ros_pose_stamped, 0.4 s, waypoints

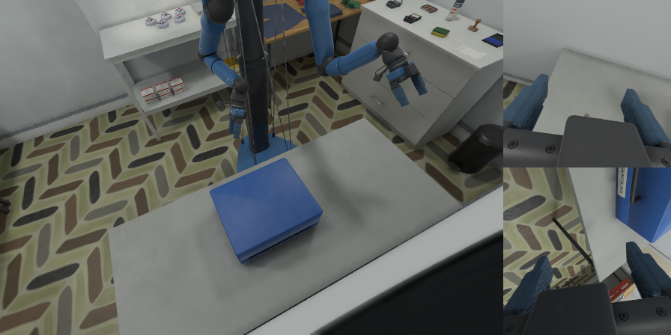R 260 -314 978, 42 -48 -77, 86 -5 51, 94. L 651 299 1198, 82 8 -57, 10 -100 0, 94. Base. Camera 1012 -533 1823, -52 20 -83, 46 88 -8
right_pose: {position: {x: 0.2599, y: -0.3137, z: 0.9779}, orientation: {x: 0.723, y: 0.600, z: 0.009, w: 0.342}}
right_gripper: {position: 0.0940}
left_pose: {position: {x: 0.6512, y: 0.2992, z: 1.1978}, orientation: {x: -0.886, y: -0.043, z: -0.461, w: 0.022}}
left_gripper: {position: 0.0940}
base: {forward: 0.0000, left: 0.0000, turn_left: 0.000}

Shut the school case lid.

finished: true
